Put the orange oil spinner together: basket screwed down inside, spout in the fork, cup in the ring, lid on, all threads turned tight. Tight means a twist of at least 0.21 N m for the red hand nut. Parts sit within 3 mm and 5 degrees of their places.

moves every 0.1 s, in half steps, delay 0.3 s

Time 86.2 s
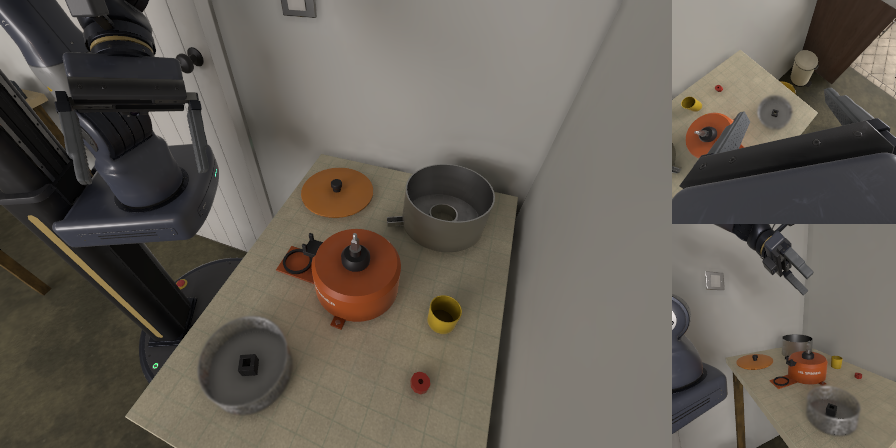C548 R441561327515567428416470454110e364493409

hold
R508504500
R521510504
R543522510504502499500
R566534516508506498500
R583544520512510498500
R590548523516514497500
R591550527520516496500
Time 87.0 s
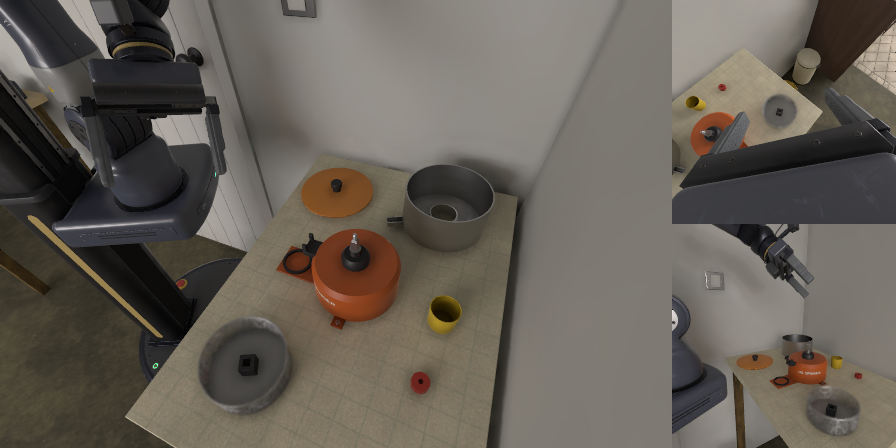C548 R448564328515569429416471455110e368491406

R593550527522518496500
R591550525520518496500
R593550527520518496500
R593550529521518494500
R592550531521516494476
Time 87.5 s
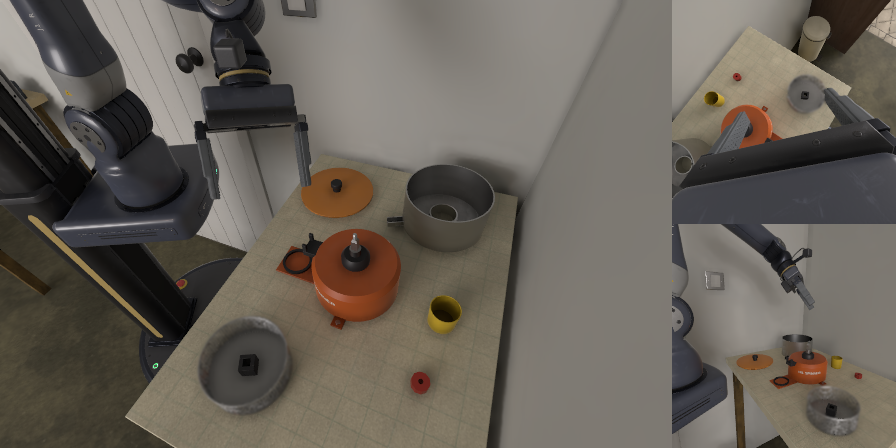C548 R473577335506579439409480464110e395489393

R586548534519516494500
R585548538520518496500
R584548545522518496500
R583550551521518494500
R578548556521516494500
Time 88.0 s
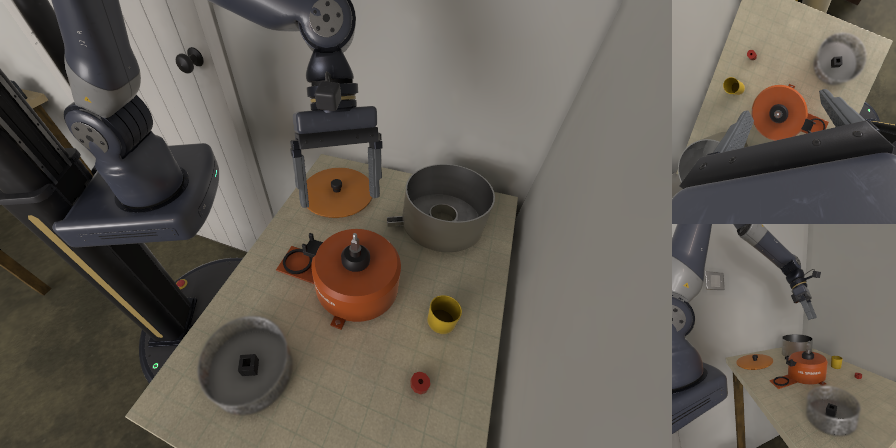C548 R498591344501589454403489478094e423497388

R575546561521516494500
R574546565521518494500
R572546565520518496500
R573546569520518496500
R572546567521518494500
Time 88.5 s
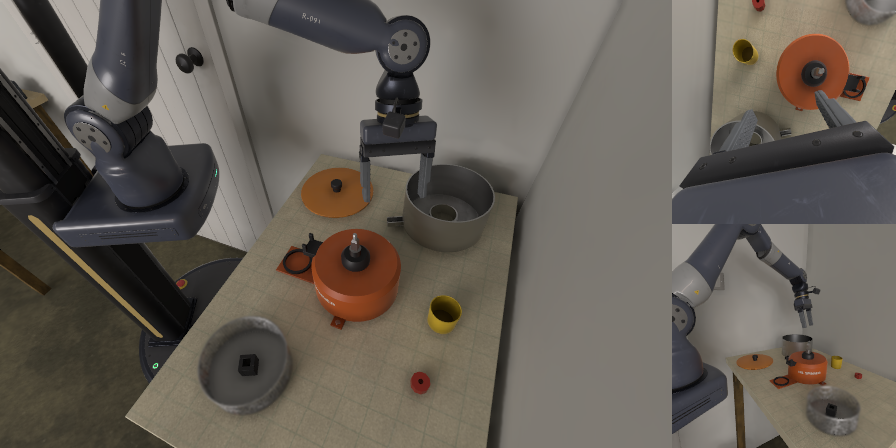C548 R520604359498596472400496493086e444510387

R572546567521518494500
R570544566520518496500
R568542564517514495500
R562540557513510495500
R549534541509506496500
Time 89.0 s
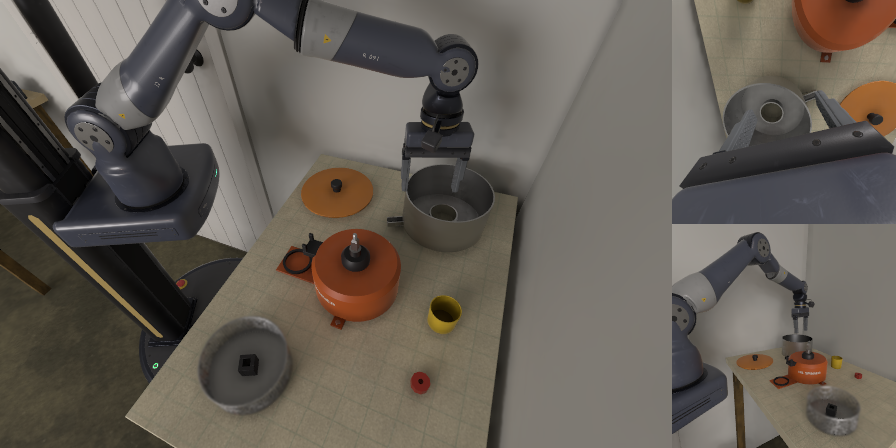C548 R540618378498600491401499511086e461528389

R527528523
R510518510502502498500
R503512504
R500506500500500500500
R498502498
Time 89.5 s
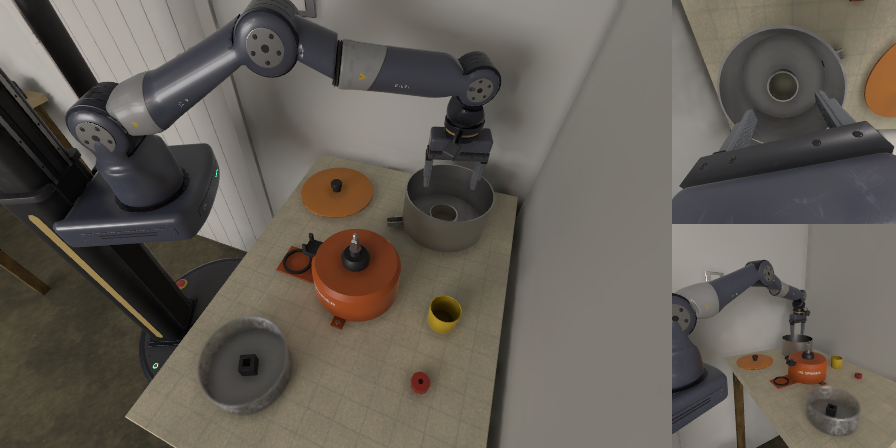C548 R553627390500600500402500518086e471546393

hold
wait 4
R498496498
hold
hold
R498500498
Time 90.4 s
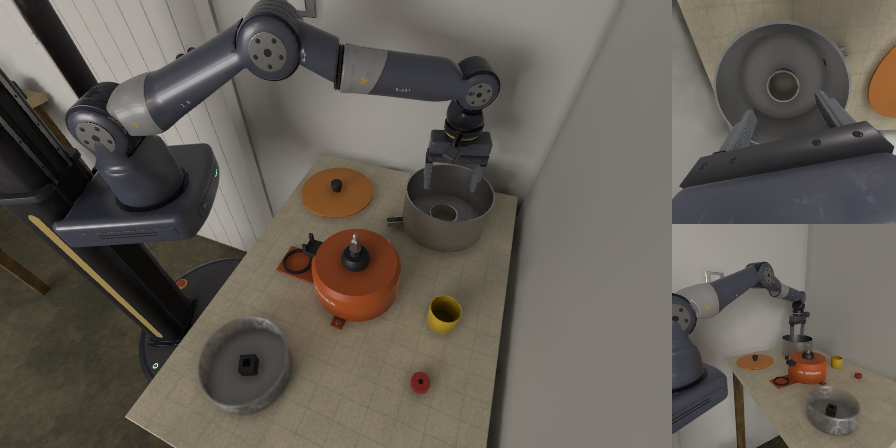C548 R553629390500600500402500518086e472548393

R498510498
R498526498
R500550498
R499570496
R500576498
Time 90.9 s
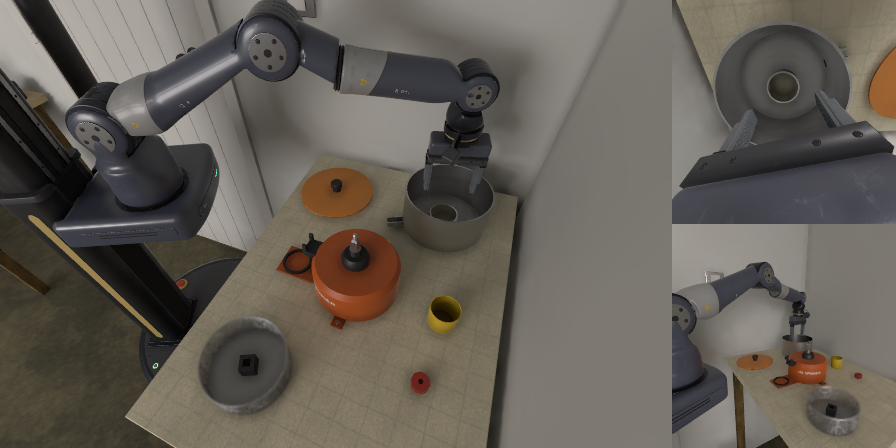C548 R553630390500600500402500518086e472548393

R500572498
R498556500
R498534500500500500460
R498516500500500500460
R500510498500500498460
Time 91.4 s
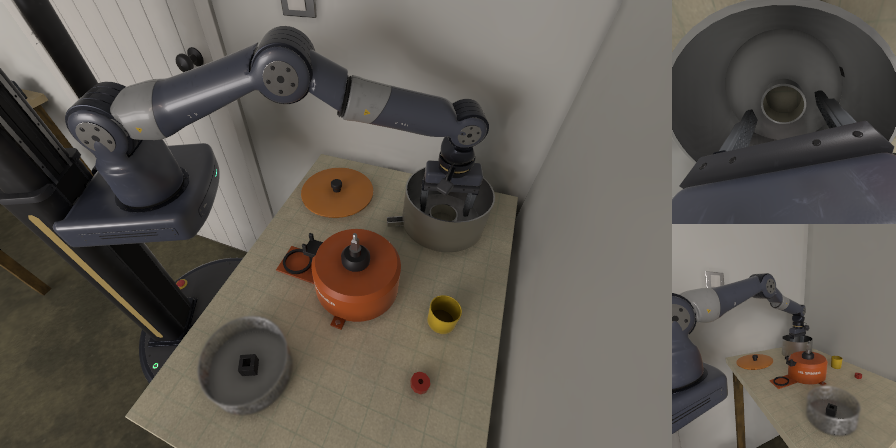C548 R554649389500600500402500518086e475558393

R500502498500500498460
R498498498500500500460
R498498500500500500490
R498498500500500500490
R498498500500500500490
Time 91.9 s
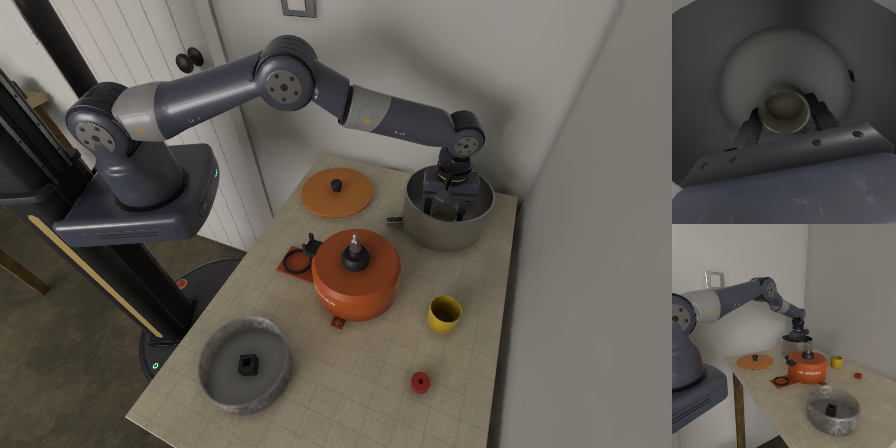C548 R554653389500600500402500518064e476561392

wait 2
R498482500
R496462499
R488432490500504500500
R473410479500506500500
R457406466500510500500
R440416455500514500500
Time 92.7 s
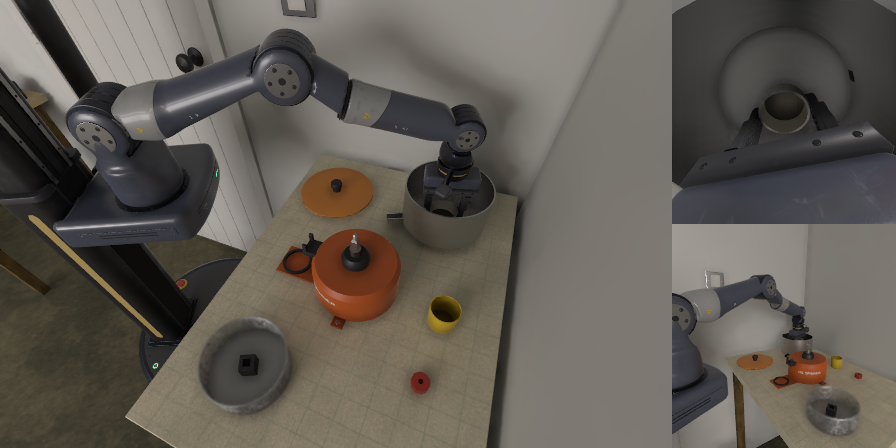C548 R553648389500600500402500518064e475559393

R430424446500516500500
R430426444500514500500
R428426447500514500500
R431428448500516502500
R430426446500516502500
